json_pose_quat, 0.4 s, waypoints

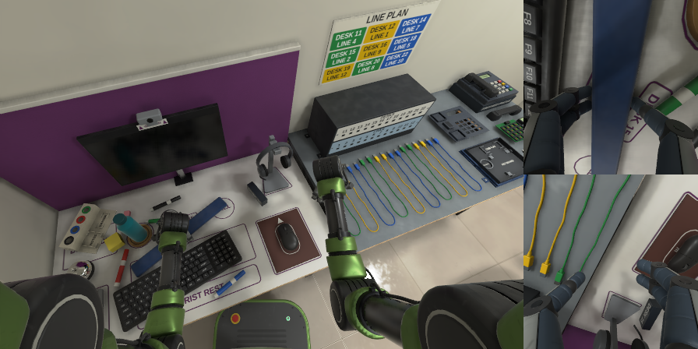R 551 -236 885, 0 -1 -100, -81 59 -1, 72, tips 0 -45 145, 12 44 147, -12 44 147. L 422 313 767, 0 0 -100, 72 69 0, 51, tips 0 36 145, 12 -33 147, -12 -33 146. Base. Head 0 57. Camera 102 0 1689, 54 0 -84, 0 -100 0
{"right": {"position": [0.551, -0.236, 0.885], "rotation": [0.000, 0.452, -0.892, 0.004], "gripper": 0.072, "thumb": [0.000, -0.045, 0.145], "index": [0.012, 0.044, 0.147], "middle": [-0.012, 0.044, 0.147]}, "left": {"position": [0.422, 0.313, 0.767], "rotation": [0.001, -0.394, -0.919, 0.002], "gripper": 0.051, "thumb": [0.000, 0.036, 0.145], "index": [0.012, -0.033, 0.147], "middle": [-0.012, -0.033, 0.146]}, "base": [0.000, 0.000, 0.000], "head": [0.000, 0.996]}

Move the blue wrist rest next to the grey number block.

{"right": {"position": [0.552, -0.236, 0.885], "gripper": 0.073, "thumb": [0.000, -0.046, 0.145], "index": [0.012, 0.045, 0.147]}, "left": {"position": [0.451, 0.293, 0.798], "rotation": [0.001, -0.394, -0.919, 0.001], "gripper": 0.031, "thumb": [0.000, 0.011, 0.139], "index": [0.012, -0.011, 0.141], "middle": [-0.012, -0.012, 0.141]}, "head": [0.001, 0.996]}
